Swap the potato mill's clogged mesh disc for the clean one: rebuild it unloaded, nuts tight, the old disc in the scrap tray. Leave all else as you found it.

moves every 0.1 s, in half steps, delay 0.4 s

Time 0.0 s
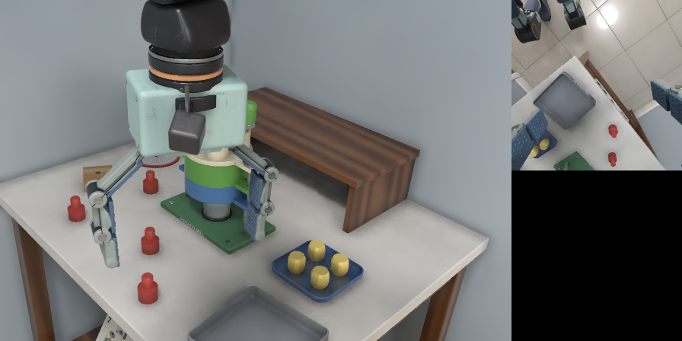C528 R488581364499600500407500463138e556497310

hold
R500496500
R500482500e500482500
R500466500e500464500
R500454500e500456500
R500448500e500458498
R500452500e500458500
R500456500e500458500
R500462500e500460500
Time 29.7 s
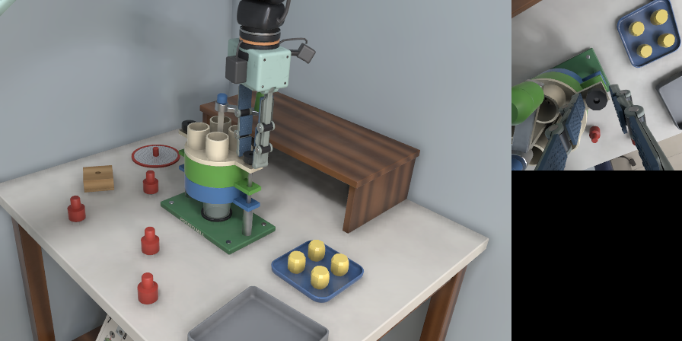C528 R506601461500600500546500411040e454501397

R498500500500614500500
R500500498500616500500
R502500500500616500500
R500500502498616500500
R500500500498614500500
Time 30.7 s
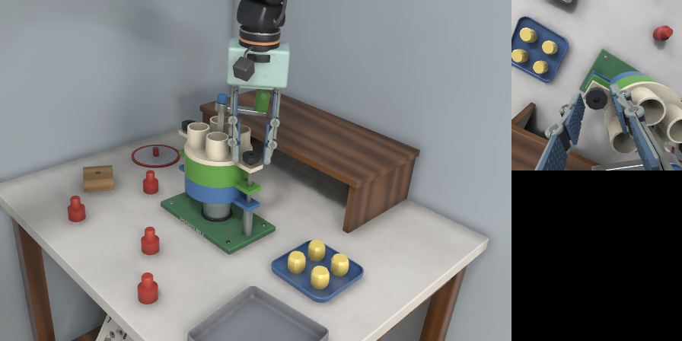C528 R506601461500600500401500511040e444497410

R500500500498612500500
R500500500500614498500
R500500500500614498500
R500500500500616500500
R500502502500614500500
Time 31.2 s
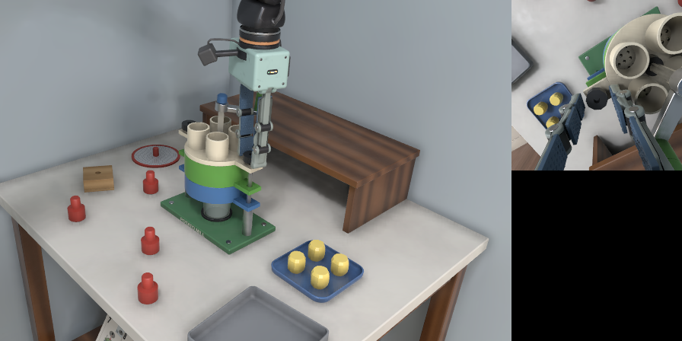C528 R506601461500600499464500593040e440496415

R500500502498614498500
R500500500498616498500
R500500500500614500500
R500500498500614500500
R500500500500616500500
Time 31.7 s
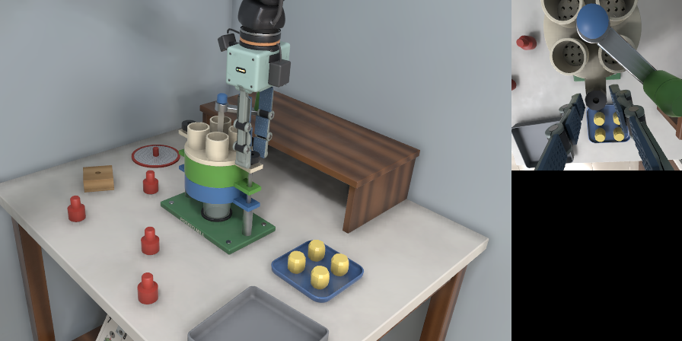C528 R506601461500600500573500568040e435497422

R500500502500616498500
R500500500498614498500
R500500500498616500500
R500500500500610500475
R500500500500566500500
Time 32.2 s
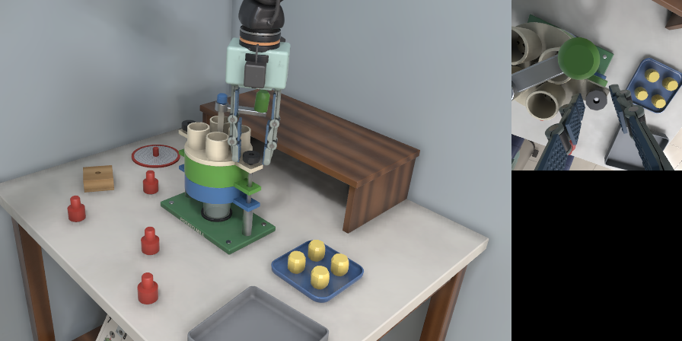C528 R506601461500600500595500468040e431499429

R500500500500524500500
hold
hold
hold
hold
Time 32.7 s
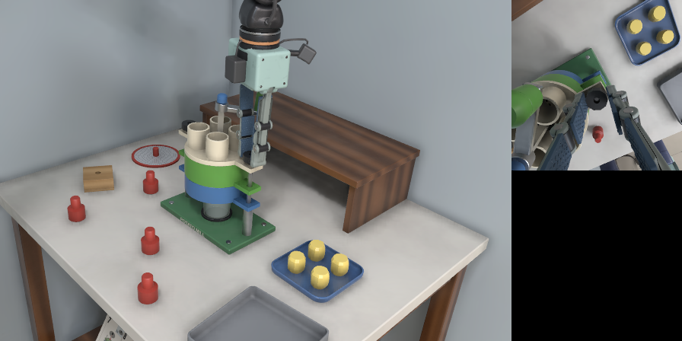C528 R506601461500600500549500413030e428501434

hold
R500500500500452500500
R500500500500402500500
R500500500500386500500
R500500500500386500500
R500500500500386502500
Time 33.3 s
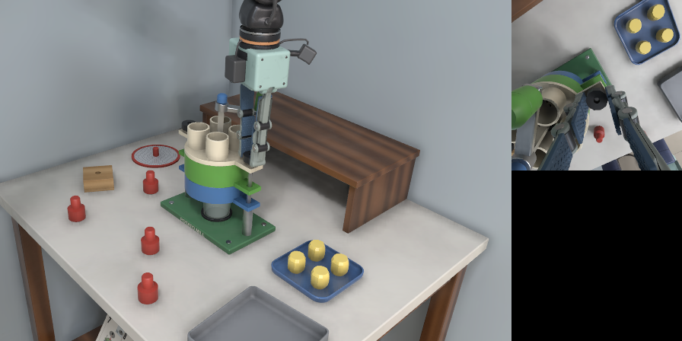C528 R506601461500600500552500415029e428501434

R500500500500384502500
R500500500502384502500
R500500500502386502500
R500500500500384502500
R500500500500386502500
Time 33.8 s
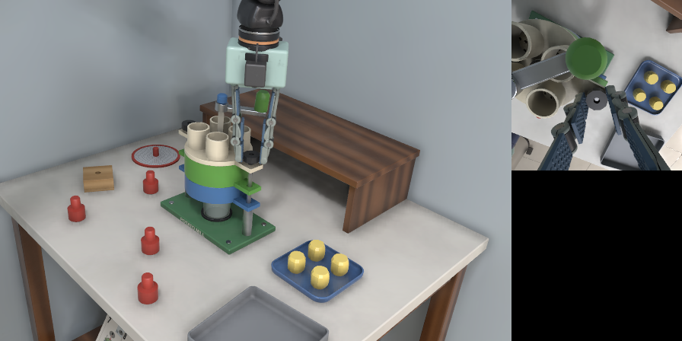C528 R506601461501600499599499516029e432498426

R502500500500384502500
R502500500499384504500
R502500500500384502500
R502500500500384502500
R500500500500386500500
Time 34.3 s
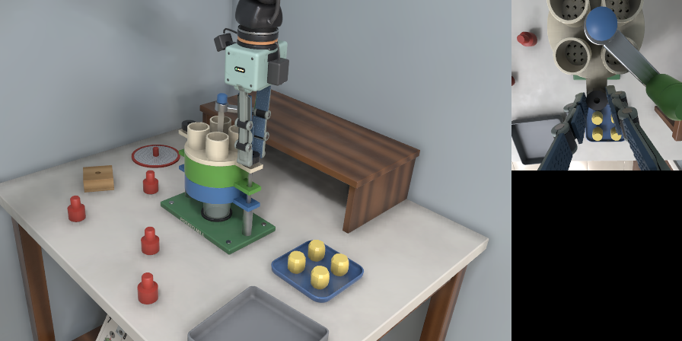C528 R506600461501600500533500594029e436496419

R500500500500386500500
R500500500500386502500
R500500502500384502500
R500500502500384502500
R500500502502386502500
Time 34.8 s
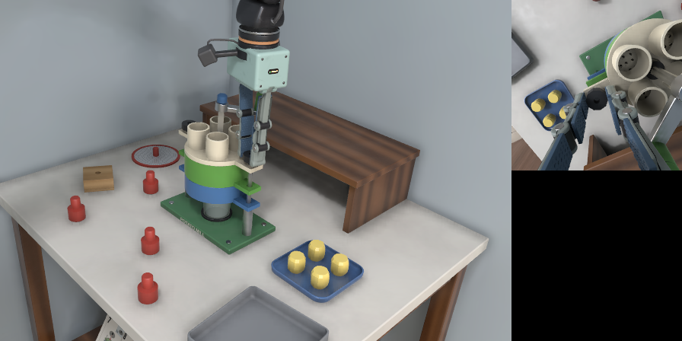C528 R506600461500600500432501573029e441496413

R500500500502386502500
R500500500502384502500
R500500502502384502500
R500500502500386502500
R500500502500384502500
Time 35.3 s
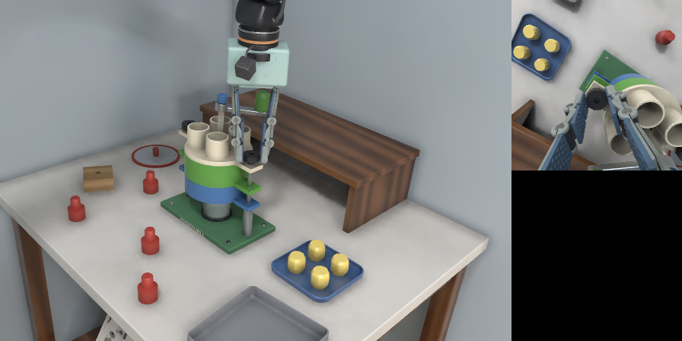C528 R506600461501600499403501475029e445497408

R500500502499384504500
R500500502499384504500
R500500502500386502500
R500500500500386500500e524514472
R500500500500394500500
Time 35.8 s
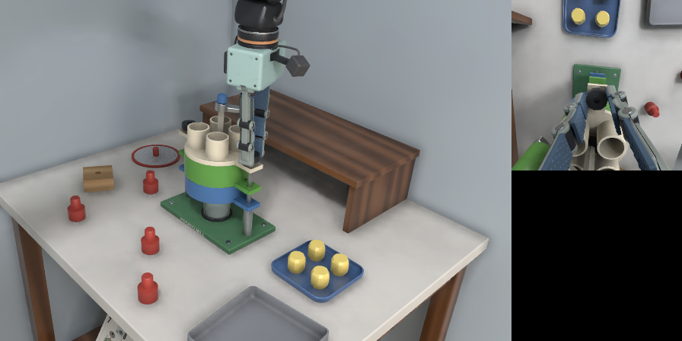C528 R506600461501600500467500406029e449498403

R500500500500434502500
R500500500500476502500
R500500500500496500500
hold
hold
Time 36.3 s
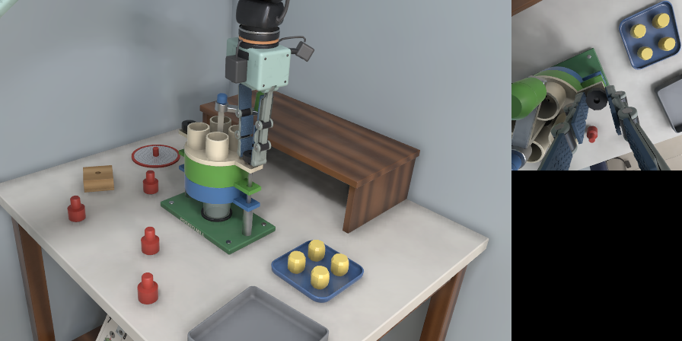C528 R506600461500600500563500422029e455501396

R500500500500500500511
hold
hold
hold
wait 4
R498500500500508500500
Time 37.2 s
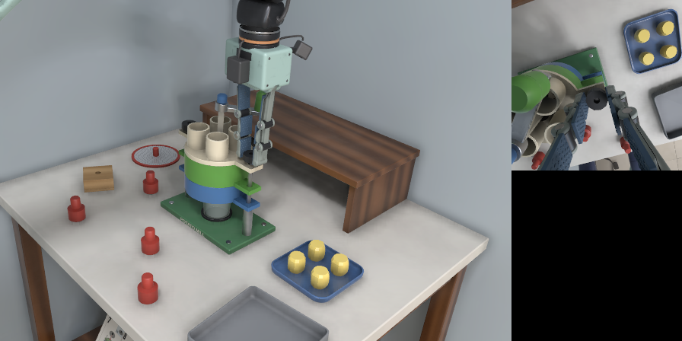C528 R506600461500600500566500425030e456502396

R498500500500548500500
R500500500500592500500
R502500502500612500500
R500500502500614498500
R500500500498616498500
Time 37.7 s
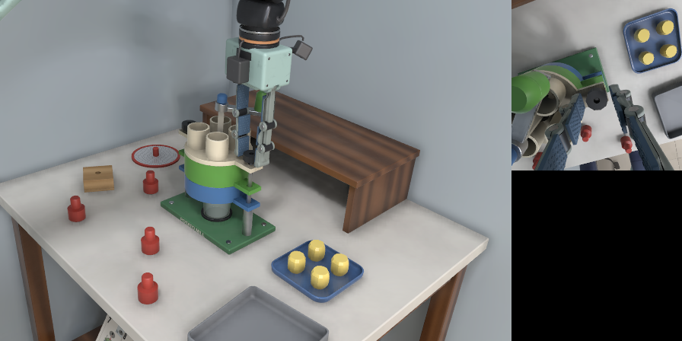C528 R506600461500600500565500424040e455502396

R500500500498616500500
R502500500500614500500
R500500500500616500500
R498500500500614500500
R500500500498614500500
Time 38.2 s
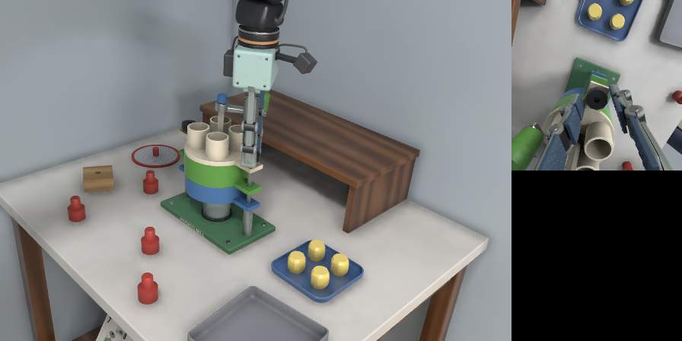C528 R506600461500600500472500404040e450499401

R500500500498614500500
R500500500498612498500
R500500500498614498500
R500500500500614500500
R500500500500616500500
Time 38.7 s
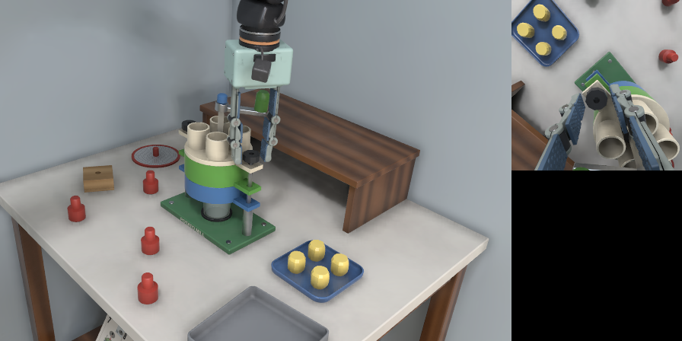C528 R506600461500600500402500480040e446497408

R500500500500616498500
R500500502500616498500
R500500500500616500500
R500500500498614500500
R500500500498616500500
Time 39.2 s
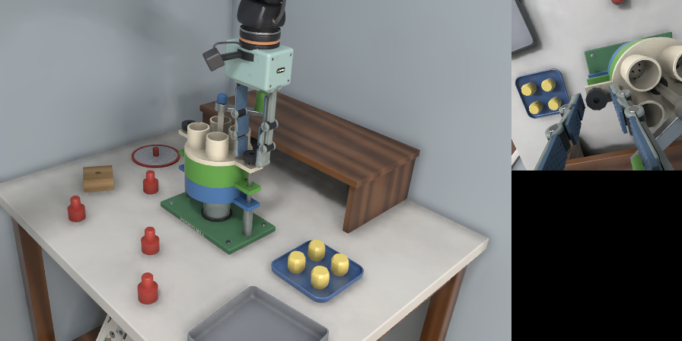C528 R506600461500600500435500576040e441496414

R500500500500614500500
R500500500500616498500
R500500500500616498500
R500500502500616500500
R500500500500614500500
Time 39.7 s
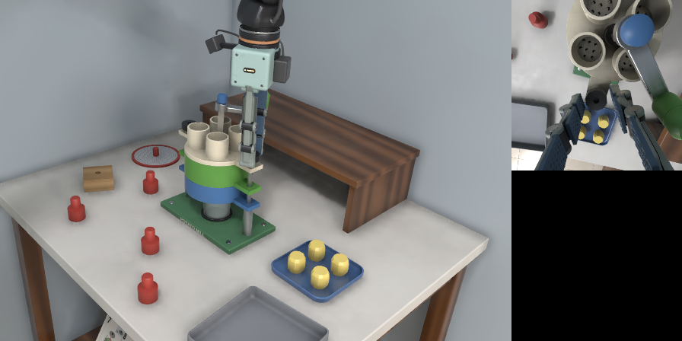C528 R506600461500600499537501593040e437497420

R500502500498614500500
R498500500498614500500
R500500500498616498500
R500500500500616498500
R500500500500608500475
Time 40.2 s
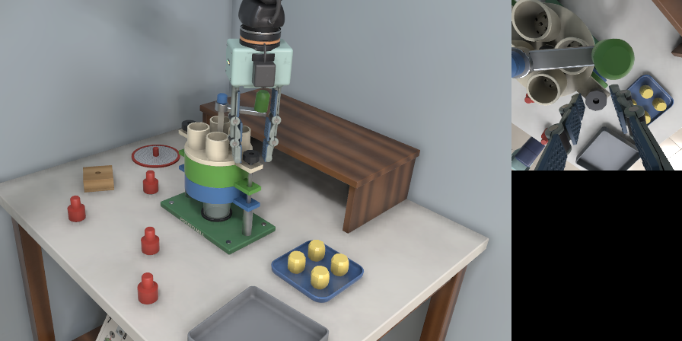C528 R506600461500600500600500510040e432498426

R500500500500566500500
R500500500500524500500
R500500500
hold
hold
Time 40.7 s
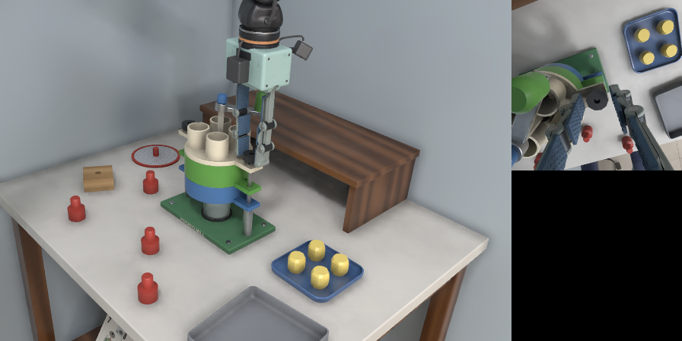C528 R506600461500600500558500418038e428501433

hold
hold
R500500500500450500500
R500500500500402500500
R500500500500384500500
R500500500500380502500
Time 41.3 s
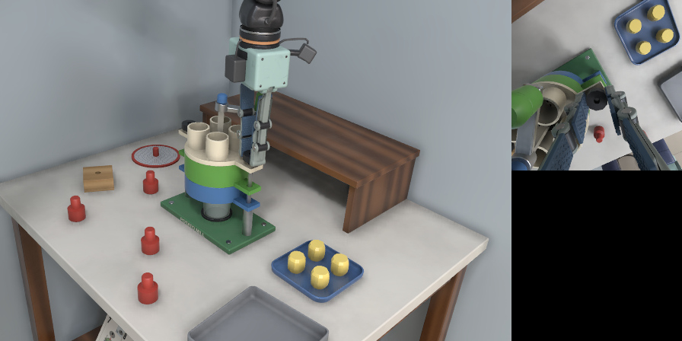C528 R506600461500600500549500413028e428501434

R500500500500380502500
R500498500500382502500
R500498500502384502500
R500498500502382502500
R502498500500382502500
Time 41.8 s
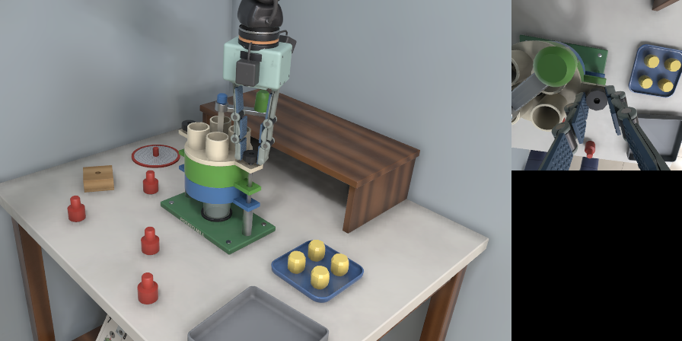C528 R506600461500600500597500475028e431499429

R502498500500382502500
R502498500500380502500
R502498500500382502500
R502498500500382502500
R502498500500382502500
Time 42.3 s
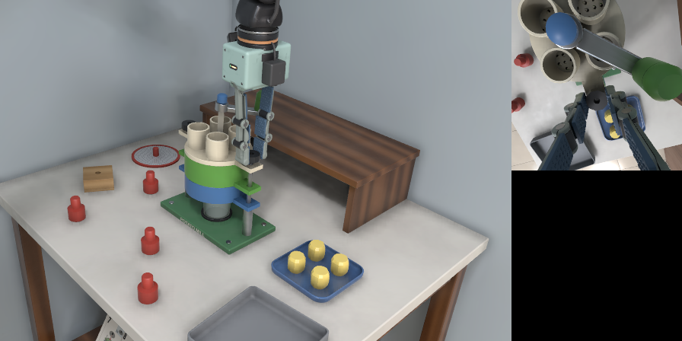C528 R506600461501600500566499575028e435496422

R502498500500382502500
R502498502500382502500
R502496502500380502500
R502496502500382500500
R500496502502382500500
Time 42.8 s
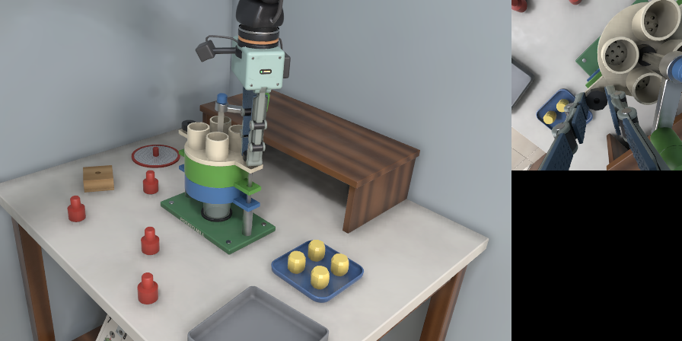C528 R506600461500600500462500593028e439496415

R500496502502380502500
R500496502502382502500
R500496502502382502500
R500496502502384502500
R500496502500380502500
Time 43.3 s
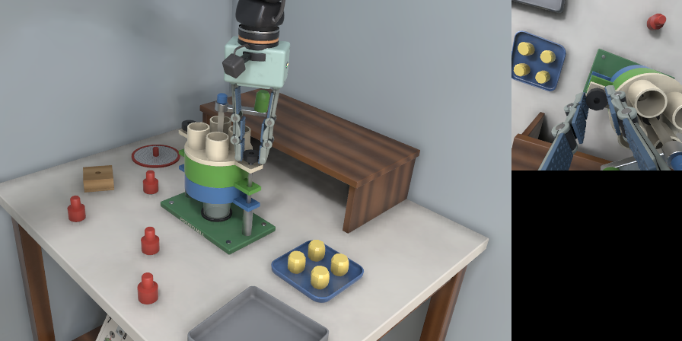C528 R506600461501600499400501507028e444496410

R500496502500382502500e524512472
R500494502500382502500
R498494502500384502500
R498494502500384502500
R498500500500396502500
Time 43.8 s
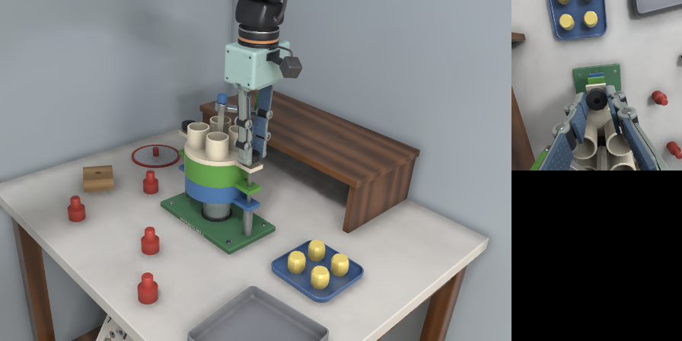C528 R506600461501600500449500414028e448497403

R500502500502404502500
R500502500502426502500e526518473
R500500500500460502500
hold
hold
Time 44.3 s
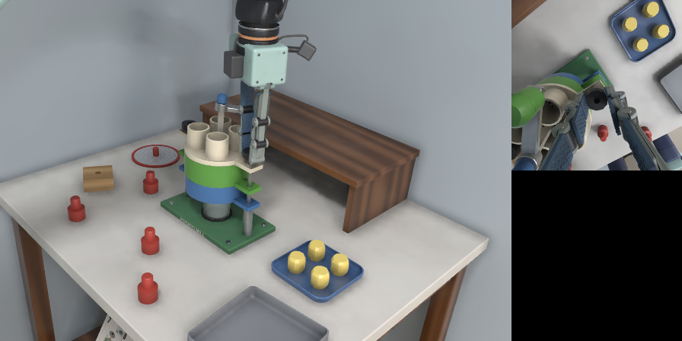C528 R506599461501600499551499414028e454501397

hold
R498486498
R497474495500508500500e492492488
R480472479500544498500e473472482
R461486461500584500500
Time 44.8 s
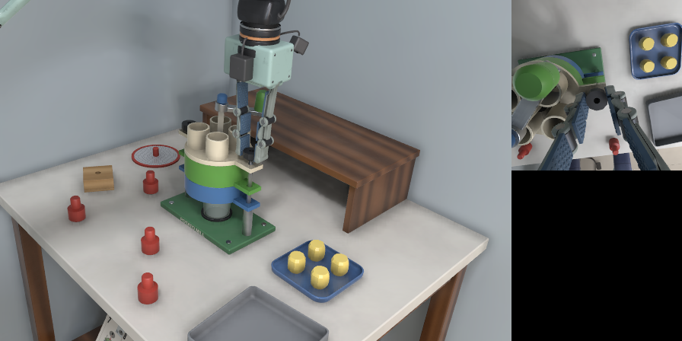C528 R506599461500600499577500436028e457503394

R449514450500606500500
R450546448500610500500
R453570451498610500500
R458578456498610500500
R466584466500612500500
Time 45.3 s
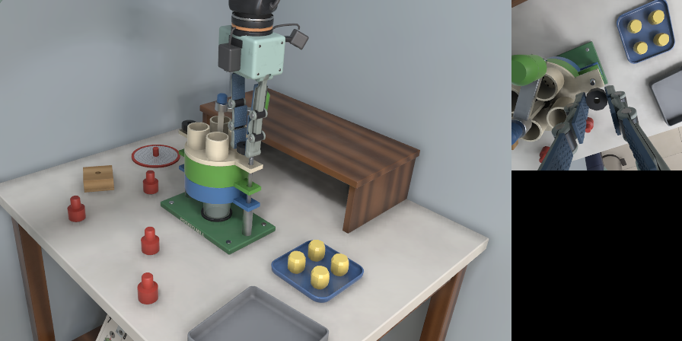C528 R502595457500600500552500415028e451497391

R475586474500610500500
R481592482500610500500
R486594487498608500500
R491586492498600500500
R495576495500588498500
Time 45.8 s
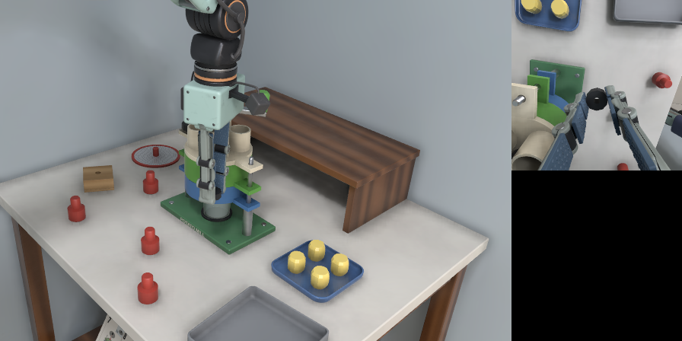C528 R490613445501600500453500412028e443491392

R498556498500554498500
R500534500
R502514502
R500504500
hold
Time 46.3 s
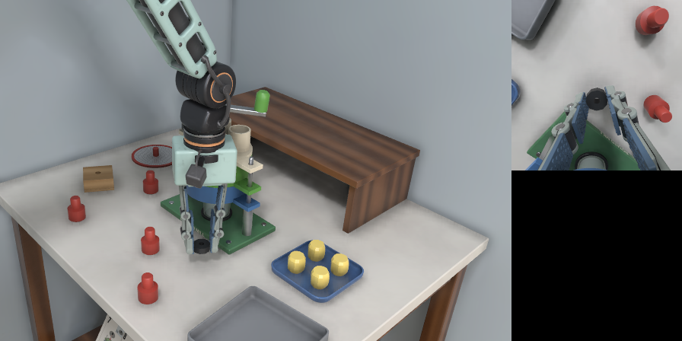C528 R486638441500600500400500492028e449499406

hold
R500504500500500500514
hold
hold
hold
hold
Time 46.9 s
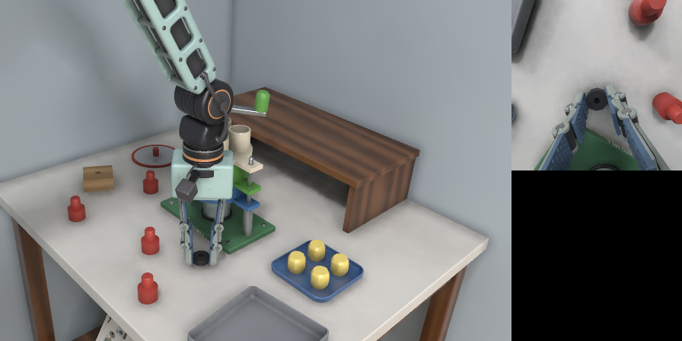C528 R487641441500600500400500495028e449500407

hold
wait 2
R500480500
R500460500500506500500
R497436503500542500500
R492422507500582500500
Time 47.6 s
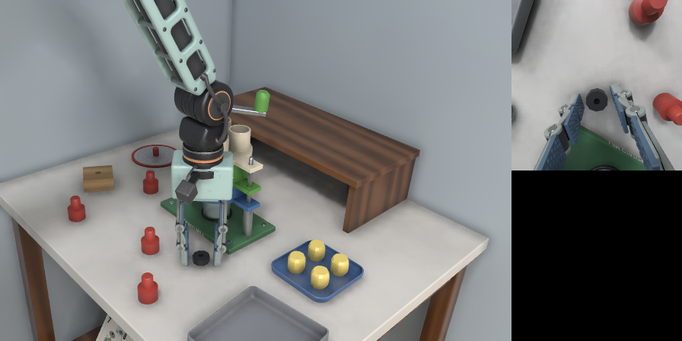C528 R487641442500600500400500495042e449500407

R485414515500600500500
R475416521498602500500
R467422530498604500500
R460430534500602500500
R454438541500602500500
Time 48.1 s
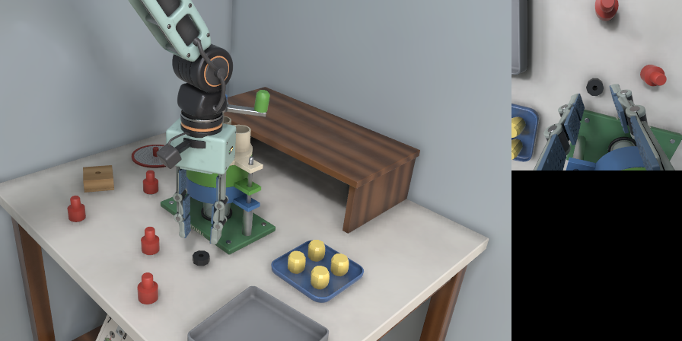C528 R485624443501600500410500544042e437490406

R451444547500604500500
R453446556500606500500
R459446559500604500500
R472446564500604500500
R485444568500604500500
